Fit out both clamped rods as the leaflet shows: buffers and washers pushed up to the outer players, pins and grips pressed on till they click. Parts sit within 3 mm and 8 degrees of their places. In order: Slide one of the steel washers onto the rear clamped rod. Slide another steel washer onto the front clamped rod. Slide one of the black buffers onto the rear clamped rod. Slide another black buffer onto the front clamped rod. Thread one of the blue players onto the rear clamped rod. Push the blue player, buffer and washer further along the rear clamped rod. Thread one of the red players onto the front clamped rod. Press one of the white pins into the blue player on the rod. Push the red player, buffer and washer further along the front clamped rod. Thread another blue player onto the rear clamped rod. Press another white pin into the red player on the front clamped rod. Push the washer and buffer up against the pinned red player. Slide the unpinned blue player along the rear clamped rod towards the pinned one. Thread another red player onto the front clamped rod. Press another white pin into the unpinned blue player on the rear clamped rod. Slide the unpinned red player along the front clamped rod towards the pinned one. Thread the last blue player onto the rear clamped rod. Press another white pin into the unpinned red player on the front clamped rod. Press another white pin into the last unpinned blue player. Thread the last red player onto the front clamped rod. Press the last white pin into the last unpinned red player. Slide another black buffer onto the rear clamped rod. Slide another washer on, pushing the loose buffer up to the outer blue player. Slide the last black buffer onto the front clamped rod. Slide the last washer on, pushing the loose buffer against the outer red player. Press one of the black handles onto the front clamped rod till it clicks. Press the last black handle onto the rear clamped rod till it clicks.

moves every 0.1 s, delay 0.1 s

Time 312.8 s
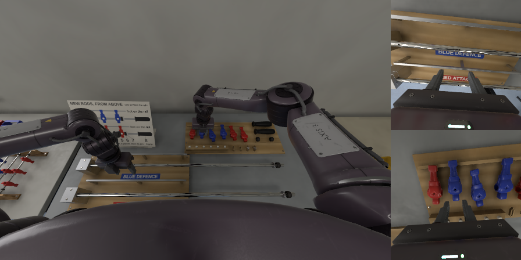C556 R513666355500600500600500501031e563561311 L430645293500599487600500501059e377547261 E500556

hold
hold
hold
hold
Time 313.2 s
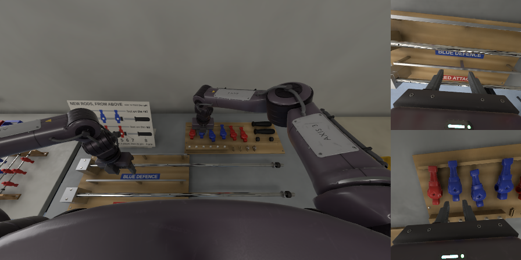C556 R513665355500600500600500501031e563561311 L430645293500599487600500501059e377547261 E500556

R502499499
hold
hold
hold
R502507500
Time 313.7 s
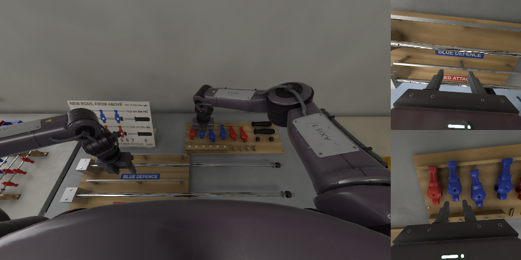C556 R513665355500600500600500501031e563561311 L430645293500599487600500501059e377547261 E500556

R502515501
R501519500
R501519499
R501515499
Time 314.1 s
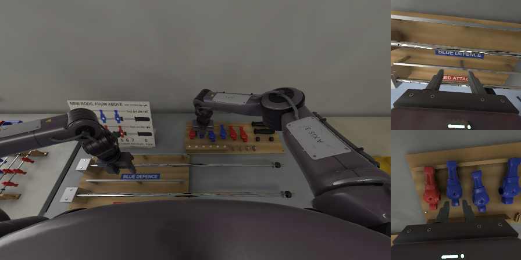C556 R514673356500600500600500501031e560566311 L430645293500599487600500501059e377547260 E500556

R501509499
hold
hold
R501499499500500500480
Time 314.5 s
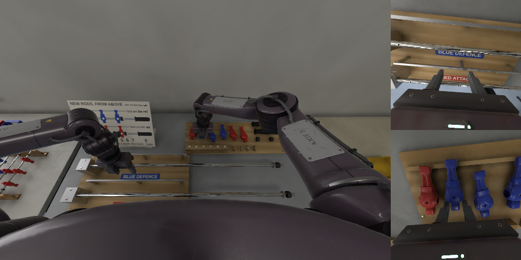C556 R514676356500600500600500501031e559567310 L430645293500599487600500501059e377547261 E500556

hold
hold
hold
hold
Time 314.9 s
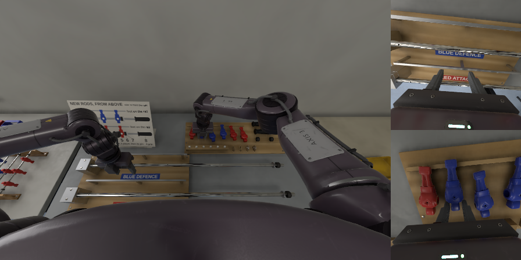C556 R514676356500600500600500501019e559568310 L430645293500599487600500501059e377547260 E500556

hold
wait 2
R501491498
R502482498
R505472498
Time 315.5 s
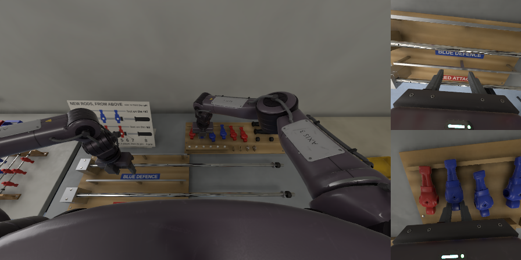C556 R514673356500600500600500501019e561565311 L430645293500599487600500501059e377547260 E500556

R510467496
R524473491e529480501
R538485486e538483497
R546494483e541490494
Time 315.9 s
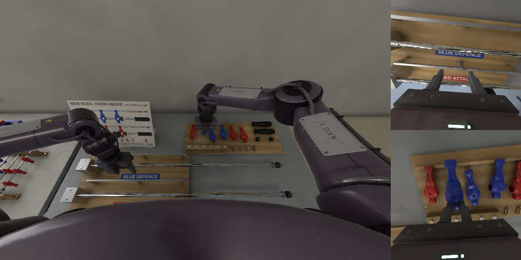C556 R521662353500600500600500501019e575557311 L430645293501599487600500501059e378547261 E500556

R549497482e542494490
R550499482 Le501503502
R550499482
R550499482
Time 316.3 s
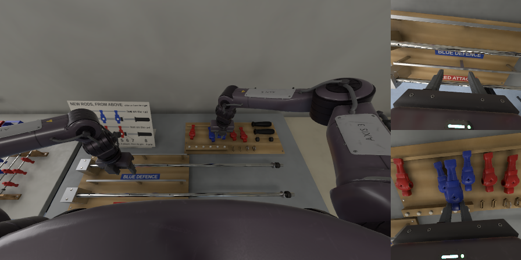C556 R542661346500600500600500501019e595554304 L430645293500599487600500501059e377547260 E500556

R549498483
R549499482
R550499482
R550499483e529494474
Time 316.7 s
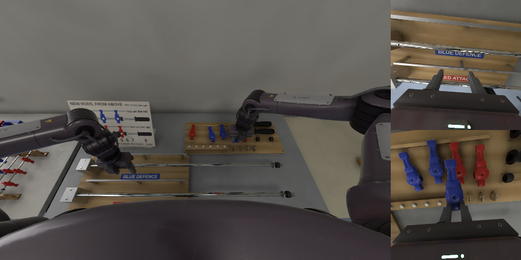C556 R564661339500600500600500501019e611552293 L430645293500599487600500501059e377547260 E500556

R549499483e526493473
R549499482e525495471
R549499482e523501469
R549499482e522505466
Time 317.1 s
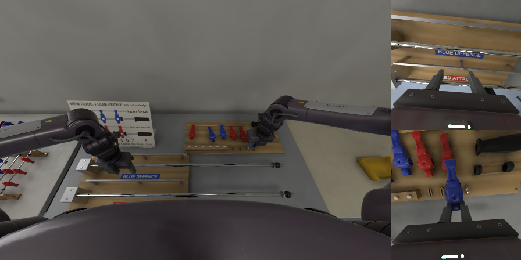C556 R585661332500600500600500501019e623550279 L430645293500599487600500501059e377547261 E500556

R550499483500500499500
R550499483
R548498482
R546499479
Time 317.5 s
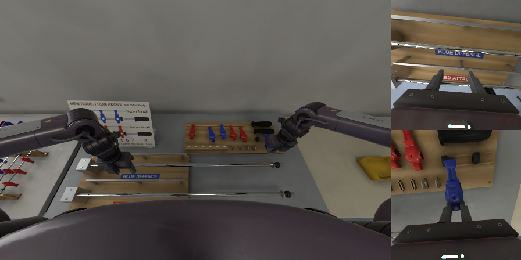C556 R607660325500600500600500501019e630550265 L429645293500599487600500501059e376547261 E500556

R541499475
R526499466
R510499458
R498499461
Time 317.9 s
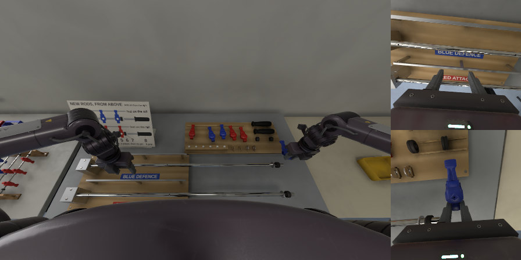C556 R622660312500600500600500501019e634551248 L429645293500599487600500501059e376547261 E500556

R493499470
R490499483
R489499492
R493499497
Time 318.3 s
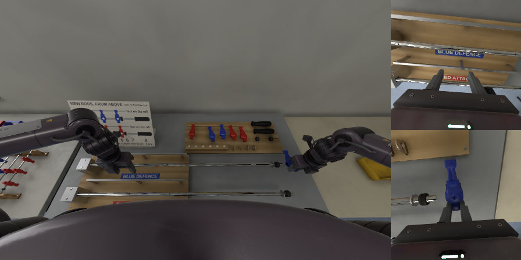C555 R619660302500600500600500501019e635551241 L429645294500599487600500501059e377547262 E500556

R497499499
hold
hold
hold
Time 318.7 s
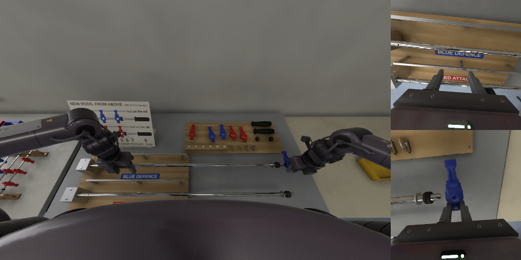C556 R618660301500600500600500501019e635551241 L429645294500599487600500501059e376547261 E500556

hold
R499500500
hold
R499499499
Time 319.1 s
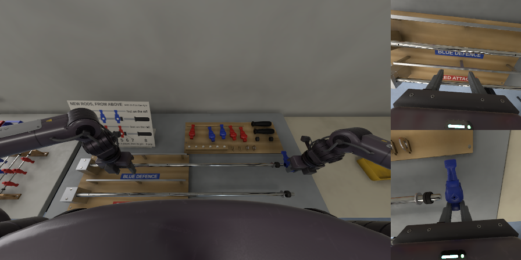C556 R618660301500600500600500501019e635551241 L429645294500599487600500501059e376547261 E500556

hold
hold
R495499499
R491499499
R491499499
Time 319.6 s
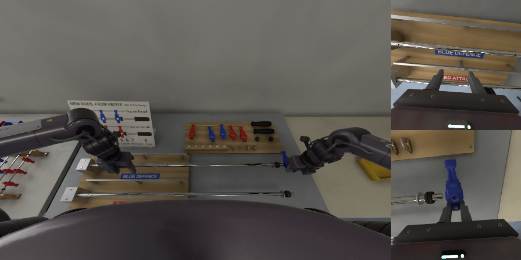C556 R616660301500600500600500501019e635551241 L429645294500599487600500501059e376547261 E500556

R493499499
R494499499
R493499499
R486499499
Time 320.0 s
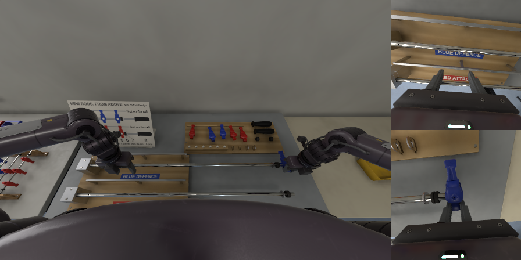C556 R613660301500600500600500501019e635551242 L429645294500599487600500501059e376547261 E500556

R477499499
R471500499
R468499499
R459499500
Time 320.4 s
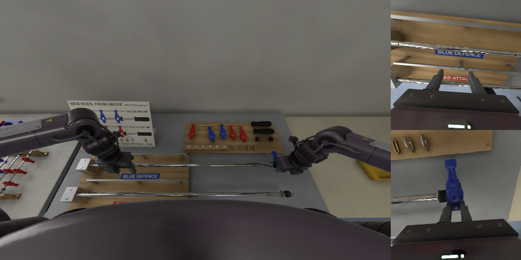C556 R602660301501600500600499501019e635551248 L429645294500599487600500501059e377547261 E500556

R450500500501500501500
R446499499
R445499499e486502545
R445499499
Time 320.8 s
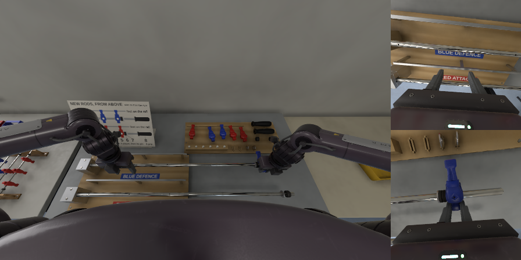C556 R579660301500600501600500500019e631553264 L429645294500599487600500501059e377547261 E500556

R446499499501500500500
R445500499
R445499499
R446499499e460509547
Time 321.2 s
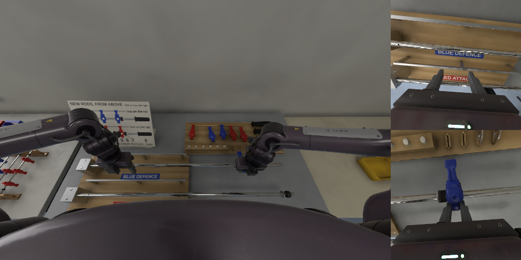C556 R555660300500600501600500500019e619557285 L430645293500599487600500501059e377547261 E500556

R446500499e455509544
R445499499501500500500e451511539
R445499499e449510534
R446500499502500500500
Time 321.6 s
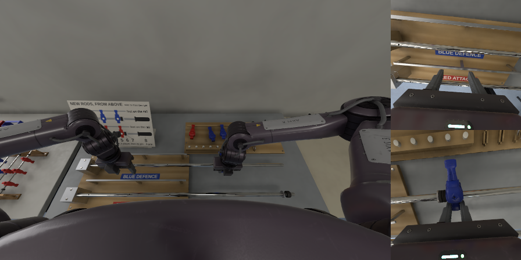C556 R530660300500600502600500500019e598561302 L430645293500599487600500501059e377547261 E500556

R447500499
R446499499
R446499499501500501500e442497515
R449500499e444492511
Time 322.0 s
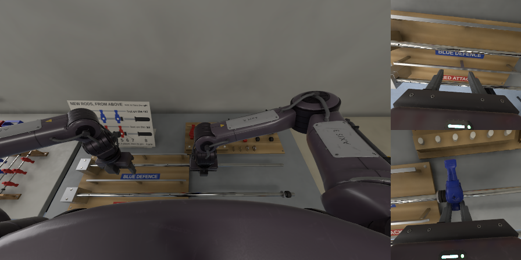C556 R506660300500600504600500500019e573564310 L430645293500599487600500501059e377547261 E500556

R453499499e451500504
R461499499e460502500
R469499499499500500500e466493500
R476499499498499501500e472492499
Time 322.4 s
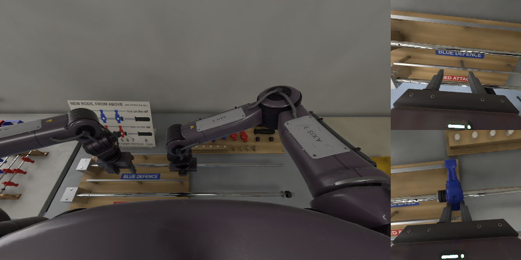C556 R489660300500600503600500500019e554562311 L430645293500599487600500501059e378547261 E500556

R480499498498499501500
R489499498
hold
hold
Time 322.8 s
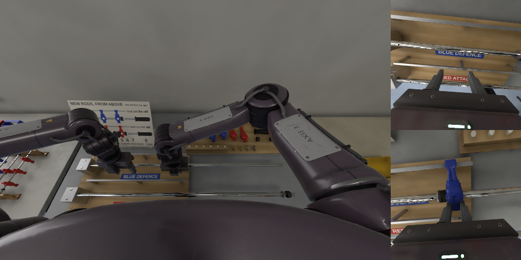C556 R483660299500600501600500501019e549561311 L430645293500599487600500501059e378547261 E500556

R501499499500500500500
hold
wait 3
R502499499
hold
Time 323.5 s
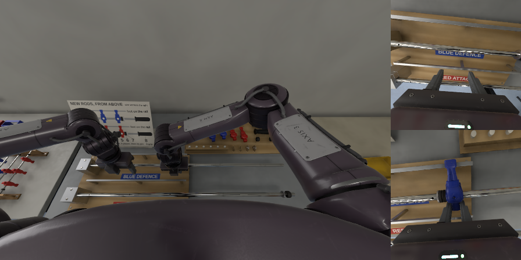C556 R483660299500600501600500501019e549561311 L430645293500599487600500501059e377547261 E500556

hold
hold
R501500499500500500512
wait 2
R501499499
hold
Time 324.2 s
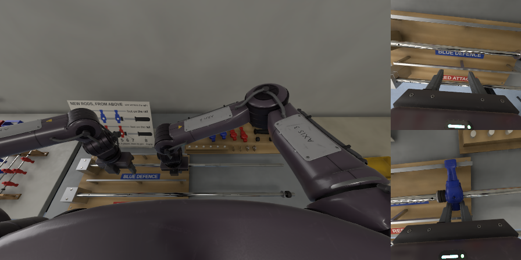C556 R483660299500600501600500501024e549561311 L430645293500599487600500501059e377547261 E500556

hold
hold
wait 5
R501494499
R501484499
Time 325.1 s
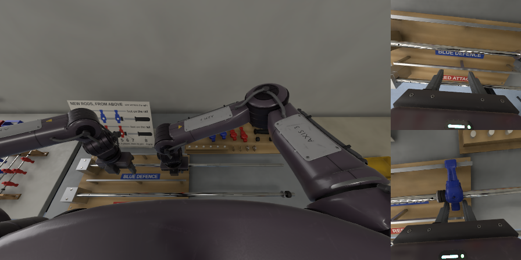C556 R483658299500600501600500501031e550561311 L430645293500599487600500501059e378547261 E500556

R505475501e504481503 L506500499500500501472
R513470505e509471504 L516501500501500501500
R524475511e521475504 L529502502502500500500
R537488517499499500500e534484503 L541502504503500500500
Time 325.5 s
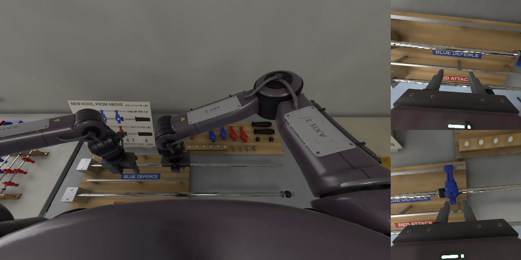C556 R489649302500600501600500501031e556551313 L437646294500599488600500501045e381547268 E500556

R545497521 L548503505504500500500
R548500524499499500500 L551504505504500500500
R548501524499498500500 L551504504504500500500
R547501522 L550504503504500500500
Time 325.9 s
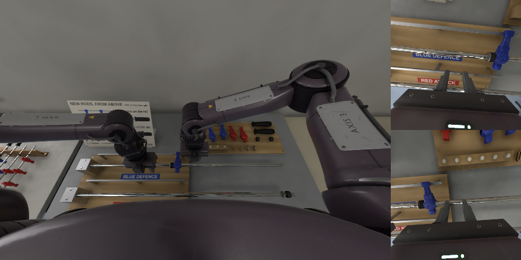C556 R508648313500600500600500503031e575547311 L457648296499600493600501501031e393548287 E500556

R546501522499499500500 L549504504504500499500e542505537
R547501523499499500500e538499487 L549504504504500499500
R547504524500499499500 L542503503504500500500
R547506523500498499500 L531502501e531503518
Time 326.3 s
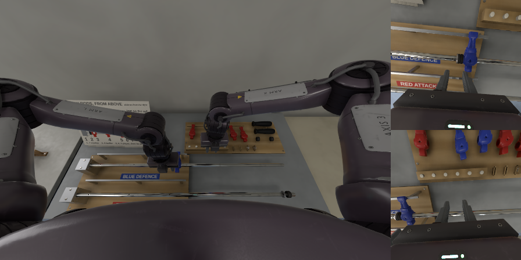C556 R528647323500600498600500505031e591544306 L478648298499600499600501501031e411550302 E500556

R546506523500498500500 L518500501e519498510
R546509522499499500500 L507501499501500499500e506500503
R545510522499499500500 L500500499e500501499
R544510523 Le498501498
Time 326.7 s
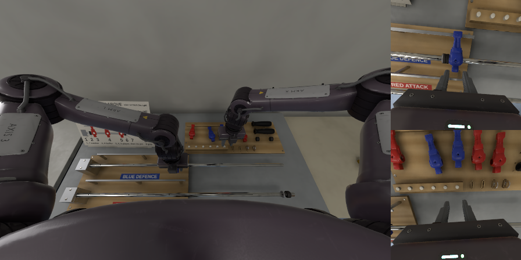C556 R548653334500600497600500507031e601545300 L482650299500600500600500501031e416552305 E500556

R545511523500499500500e512506492
R545510523500498500500
R544512521
R541512522500499499500
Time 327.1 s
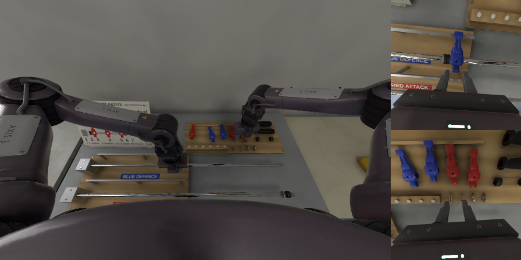C556 R568658344500600497600501509031e606547297 L482650299500600500600500501031e415553304 E500556

R531515515
R516517508
R506514503
R501506500500500500500
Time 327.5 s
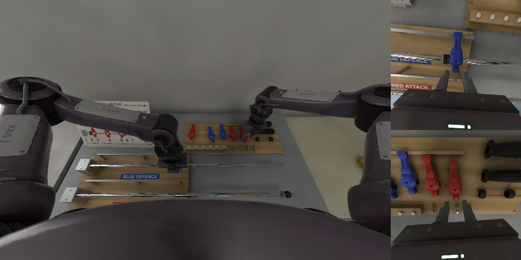C556 R577665349500600496600500510031e604551298 L482650299500600500600500501031e415553304 E500556

hold
R499499498
hold
hold
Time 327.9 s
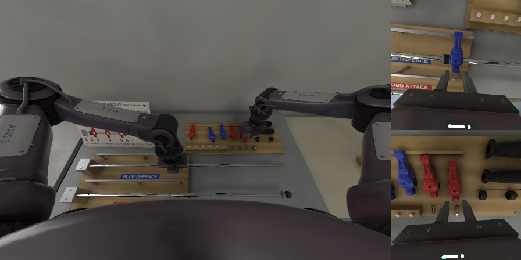C556 R577666349500600496600500510031e604551298 L482650299500600500600500501031e415553304 E500556

hold
R498499499 L498500499
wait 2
R499499498
hold
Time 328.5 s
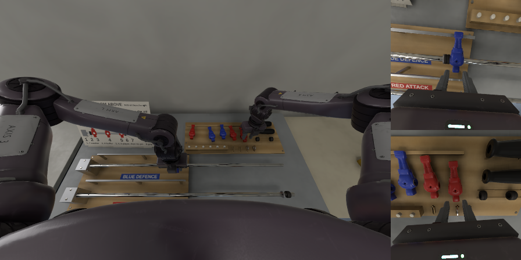C556 R577666349500600496600500510031e604552298 L482650299500600500600500501031e415553304 E500556

R499500499 L500501499
R499506499 L499506499
R500513499500501500500 L499512499
R500517499 L499517500e505507501
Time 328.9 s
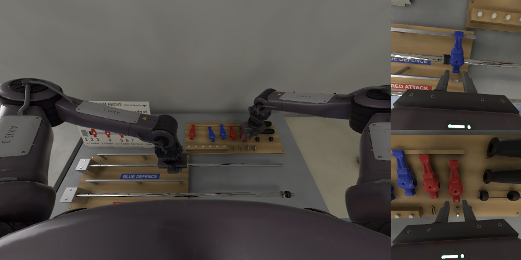C556 R577669349500600496600500509031e603553299 L482653299500600500600500501031e415554304 E500556

R499518499 L499519500
R500514499 L500514499
R500508499 L499508499
R499503499 L499504499
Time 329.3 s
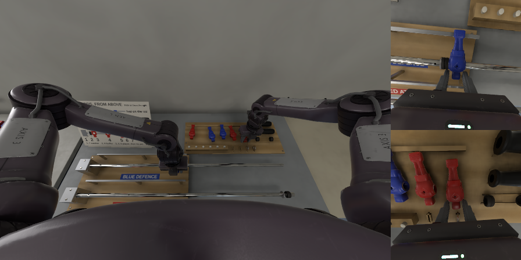C556 R577675349500600496600500509031e601557300 L482659299500600500600500501031e416557304 E500556

hold
hold
R500499499500501500480 L500499499500500500482
hold
hold
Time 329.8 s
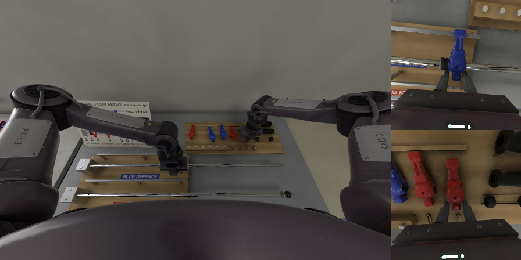C556 R577676349500600496600500508031e601558300 L482660299500600500600500501031e416558304 E500556

hold
hold
hold
hold
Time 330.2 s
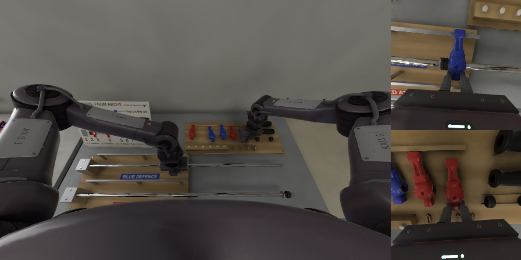C556 R577676349500600496600500508019e601558300 L482660299500600500600500501019e416558304 E500556

L499499499500500500493
L499499499500500500504
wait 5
R499490498
R500480498 L498500499
R504470496 L489500499
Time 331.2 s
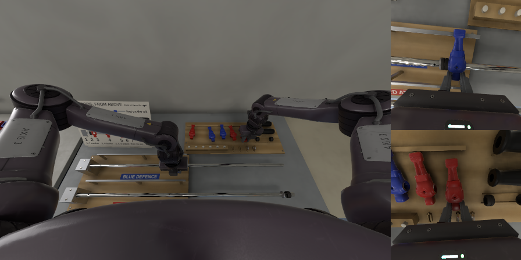C556 R577672349500600496600500508019e603555299 L482660299500600500600500501019e416557304 E500556

R509466493e513478490 L476499499
R521473484e522485484 L461499499
R533485475500501500500e530497472 L450500499
R541494470e532500469 L446500499
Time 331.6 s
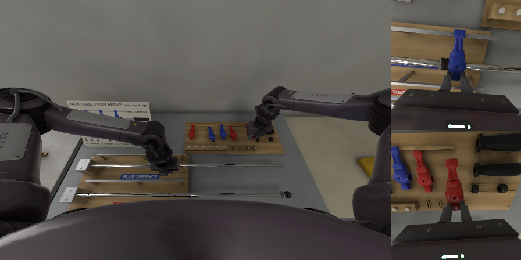C556 R587661343500600496600500507019e614549290 L466660299500600500600500501019e402555295 E500556

R544497469500501500500 L447499499
R544498469e525502466 L446499499
R544498469500501500500e523504464 L446500499e463499450
R544498468 L445500499
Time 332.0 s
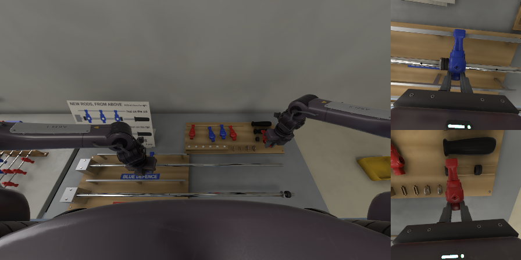C556 R606660330500600496600500506019e626549274 L443660299501600500600499501019e383552275 E500556

R542498466500501499500 L445500499
R535499460500502499500 L446499499
R526499455 L446499499
R515499450500501500500 L448499500
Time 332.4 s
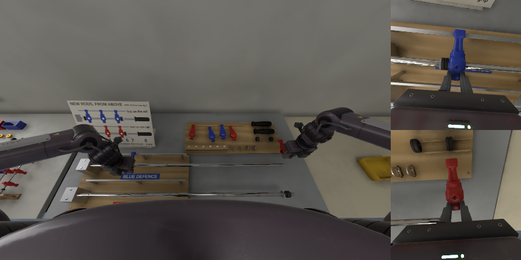C556 R623660311500600496600500504019e634550254 L416660299500600500600500501019e374551253 E500556

R506499446 L453499500
R502499445500501500500 L464499499
R500500446500502500500 L477499500
R500500446 L490499500
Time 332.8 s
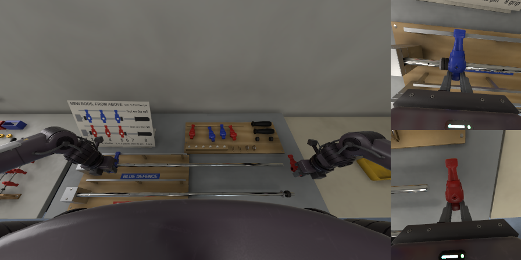C555 R624660290500600497600500502019e635552230 L403660299500600500600500501019e373551244 E500556

R499500447499501500500 L497499500
R493500455
R487500466
R485499480
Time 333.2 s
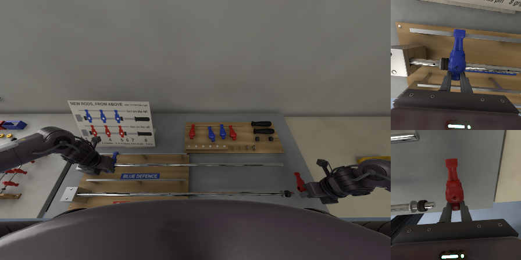C555 R620660270501600496600499501019e631550212 L402660300500600500600500501019e373551244 E500556

R487499491
R493500497
hold
hold
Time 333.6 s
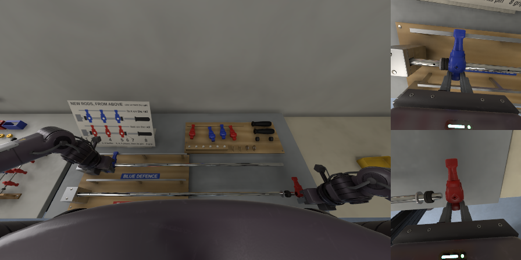C555 R618660269500600496600500501019e630550211 L402660299500600500600500501019e373551244 E500556

hold
hold
hold
R501500500
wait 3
